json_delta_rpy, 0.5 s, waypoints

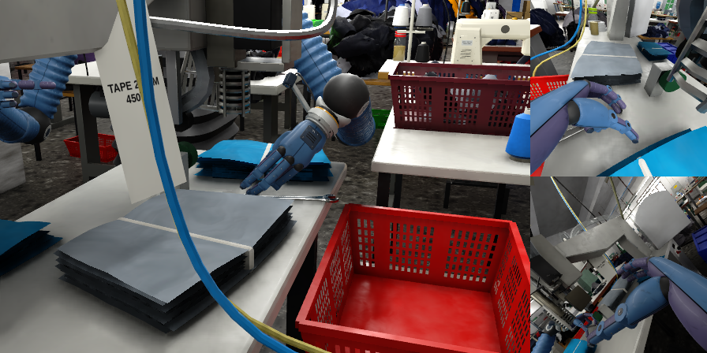R 641 3 392, -15 99 4, 98 15 10, 116, tips 15 -27 139, 23 111 142, 6 111 142, -11 111 137. L 604 439 237, 1 -71 -70, -99 -11 9, 51, tips 15 -9 144, 24 -74 142, 6 -75 143, -9 -31 70. Camera 1512 731 563, -91 -27 -32, -28 96 0

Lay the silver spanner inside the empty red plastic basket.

{"right": {"position": {"x": 0.1, "y": 0.1, "z": -0.1}}, "left": {"position": {"x": -6.3, "y": 25.2, "z": -2.3}, "rotation": {"roll": 0.1, "pitch": 1.0, "yaw": 4.8}, "grip": 0.43, "thumb": {"thumb_x": 0.3, "thumb_y": 0.1, "thumb_z": -0.1}, "index": {"index_x": 0.0, "index_y": 0.2, "index_z": -0.2}, "middle": {"middle_x": -2.0, "middle_y": 2.0, "middle_z": 0.1}, "ring": {"ring_x": 0.0, "ring_y": -0.1, "ring_z": 0.0}}}
